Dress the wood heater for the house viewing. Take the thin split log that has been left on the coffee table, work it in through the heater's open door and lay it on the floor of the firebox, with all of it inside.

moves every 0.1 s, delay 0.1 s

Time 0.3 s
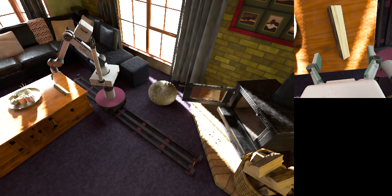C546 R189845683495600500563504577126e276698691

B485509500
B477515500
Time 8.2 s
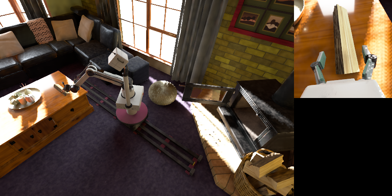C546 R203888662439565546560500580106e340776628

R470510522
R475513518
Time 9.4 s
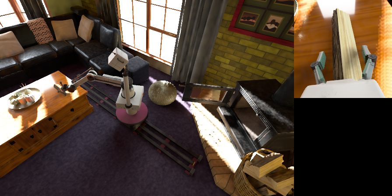C546 R188896674438563547560500580106e335797633

R500500500500500500460
R500500500500500500463
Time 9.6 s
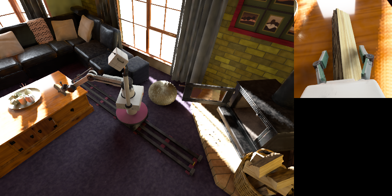C546 R188896674438563547560500580087e335797633

hold
hold
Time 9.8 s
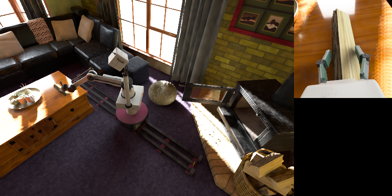C546 R188895674438563547560500580072e335797633

hold
hold
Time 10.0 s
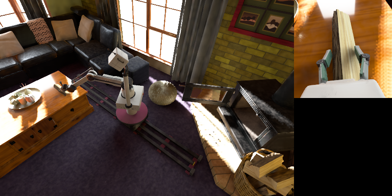C546 R188895674438563547560500580070e335796633

R506503495
R513502490
R524503482
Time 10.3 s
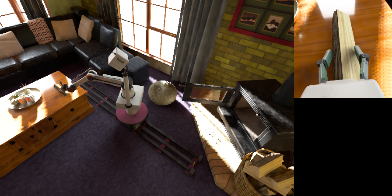C546 R188895673438562547560499580068e335795633

R531503476
R536503472
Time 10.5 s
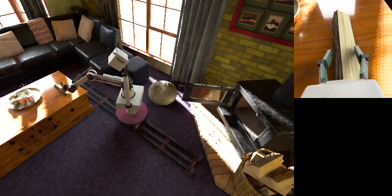C546 R191895671438562547560499580068e335792632

R539503470
R540504469
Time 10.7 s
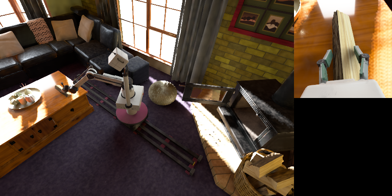C546 R198895666438562547560499580067e337784629

R540504468
R540504469
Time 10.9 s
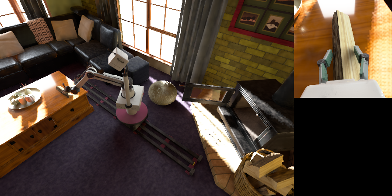C546 R203895662437562547560499580067e338781628

R541504469
R541504469
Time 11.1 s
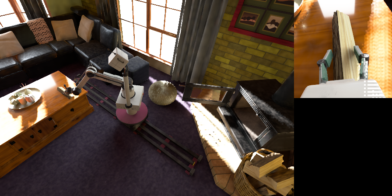C546 R210895657437562547560499580066e339777625

R541504469
R540504469
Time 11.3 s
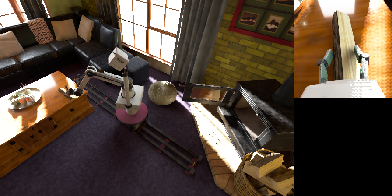C546 R217895652437562547560499580066e341773622

R540504469
R540504469
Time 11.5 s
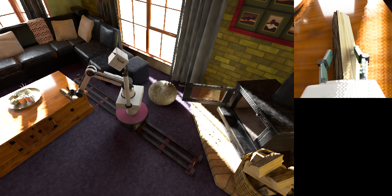C546 R223895647437562547560499580066e343769619

R540504469
R538504470
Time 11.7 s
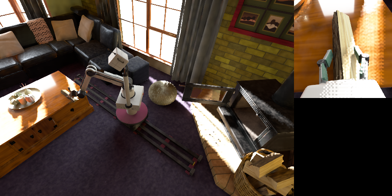C546 R230895642437562547560499580066e344766616

R536504472
R528504478
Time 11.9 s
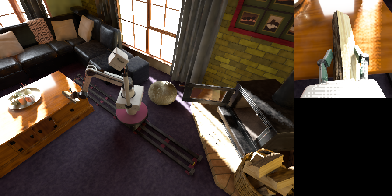C546 R236895637437562547560499580066e346764613

R521504484
R512504491
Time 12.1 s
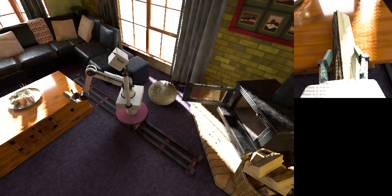C546 R242895632437562547560499580066e347762611

hold
hold
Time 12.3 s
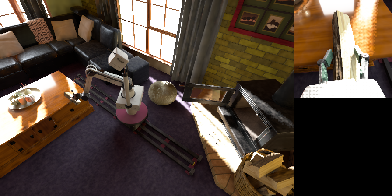C546 R244895631438562548560499580066e348761609

hold
hold
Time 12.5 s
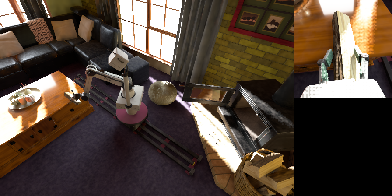C546 R245894630438562548560499580064e348761609

R503505498499500500537
R507505495
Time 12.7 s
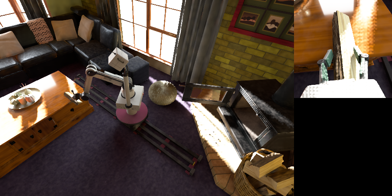C546 R245894630438562548560499580064e348761609

R513505492
R516501490
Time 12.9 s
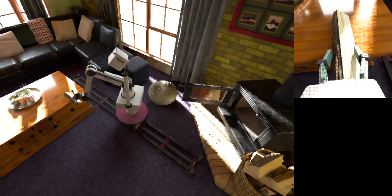C546 R246895630438562547560499580072e348761609

R518500489
R518502489
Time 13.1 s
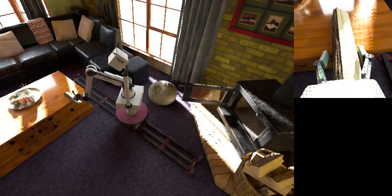C546 R248895628438562547560500580098e348760608

R512507492
R507512497
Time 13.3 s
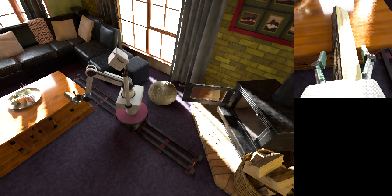C546 R251896626438562547560500580101e349760607

R501514500
R499513501
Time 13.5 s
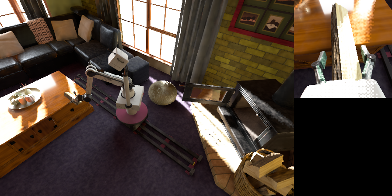C546 R253897625438562547560500580101e349761606

R499509501
hold
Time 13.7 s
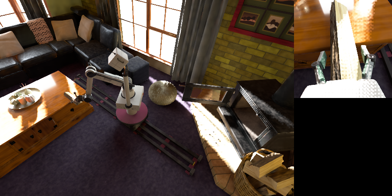C546 R253900625438562547560500580101e347763606

hold
R500501500
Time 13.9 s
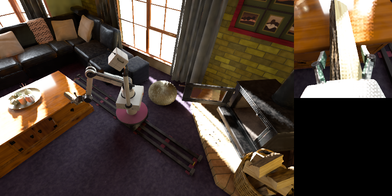C546 R253901625438563547560500580101e347763606

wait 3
R500500500500500500460
R500500500500500500460
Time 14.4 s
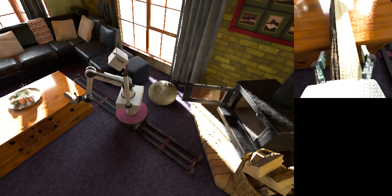C546 R253901625438563547560500580101e347763606

R500500500500500500460
R500500500500500500460
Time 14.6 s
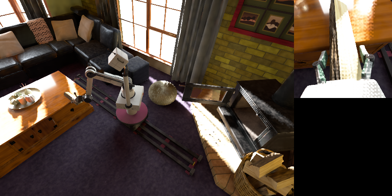C546 R253901625438563547560500580090e347763606

R499500500500500500490
R499500500500500500490
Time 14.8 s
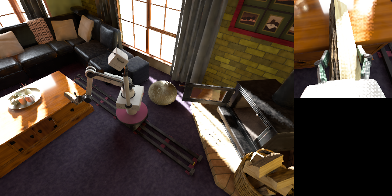C546 R253901625438563547560500580084e347763606

R499500500500500500490
hold
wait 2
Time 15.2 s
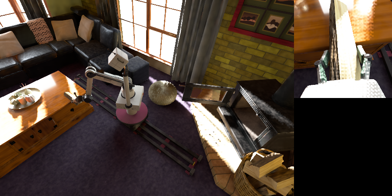C546 R253901625438563547560500580083e347763606

hold
R500493500501500501500
R500485500
R500477500502500502500
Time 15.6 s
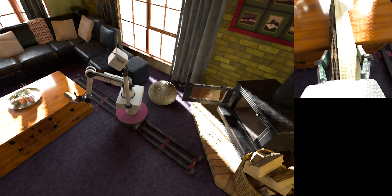C546 R252900625438563547560500580083e347763606

R501471499502500503500
R502462497502499503500
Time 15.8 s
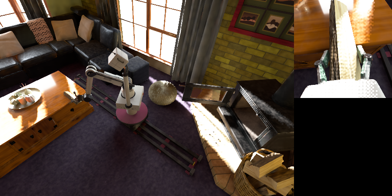C546 R252896625438562547561500580083e349760606

R505453494
R508445490501498502500
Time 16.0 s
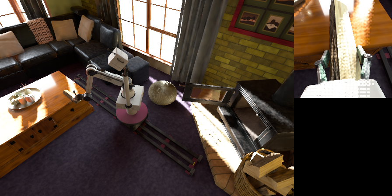C546 R253888625437561548560500580083e353753606

R511440486501497502500
R516438481501496502500
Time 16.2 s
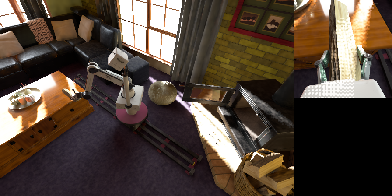C546 R254881623436561547559500580083e356749606

R520439478501495502500
R524443474501494502500
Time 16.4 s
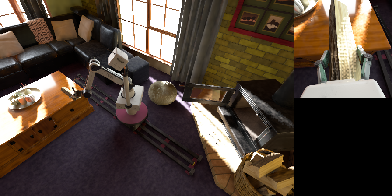C546 R257870620435561546557500582083e363741606

R527446471501493502500
R532450468501493502500
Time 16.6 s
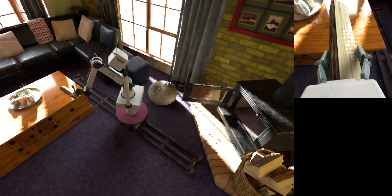C546 R261860615433561543554500584083e371733605

R535454466501492502500
R539459465501491502500
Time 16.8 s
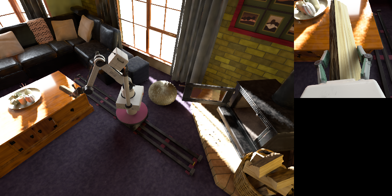C546 R266852610431560541551500586083e380726605

R542462464501490501500
R546466465501490501500
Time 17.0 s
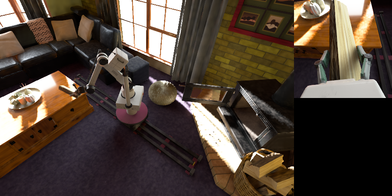C546 R273845604429560537546500589083e389721605

R549470465500490501500
R551474466500490502500
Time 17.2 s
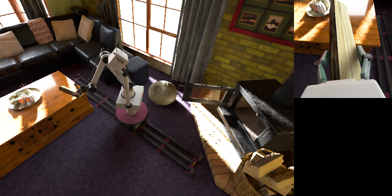C546 R281839598427560533540499591083e398716605

R554477467500489502500
R556480469500489501500
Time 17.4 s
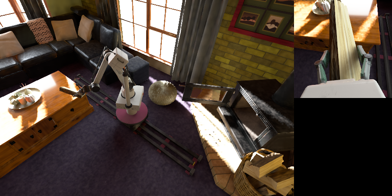C546 R290835592425559528535500594083e408712606

R558483471500488501500
R559486474500488501500
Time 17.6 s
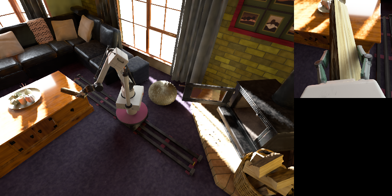C546 R299832586423559523529500596083e417709608

R561488476500487501500
R563490479500487501500
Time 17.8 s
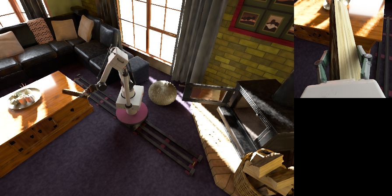C546 R312829581421559516520500598083e430706614

R563492482500487501500
R558495486500488501500
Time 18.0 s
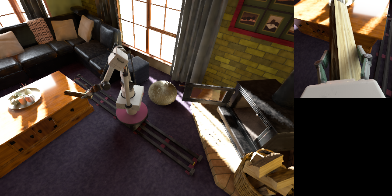C546 R320828578420559511514500599083e435705616

R550497490500490501500
R536498494499492501500
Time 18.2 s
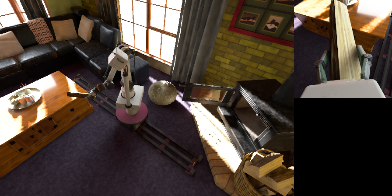C546 R330827576419559506507500600083e443705621

R524498496
R512499498
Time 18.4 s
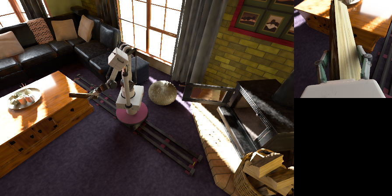C546 R336827575419559502502500600083e449705626

R505499499500499501500
hold
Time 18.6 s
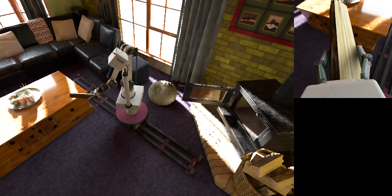C546 R338827574419559501501500600083e451705628

hold
hold
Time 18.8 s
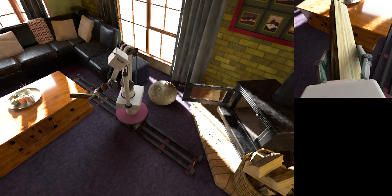C546 R338827574419559500500500600083e451705628

B500500501
B500500503
B500500507
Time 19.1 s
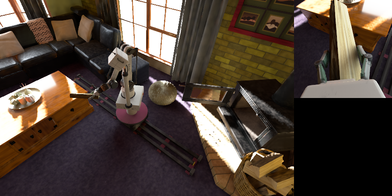C546 R338827574419559500500500600083e451705628

R501499500500500502500 B500500511
B500500516
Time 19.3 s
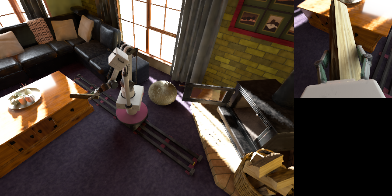C546 R339827573419559499499500600083e451705628

B500500520
R500499500 B500500524
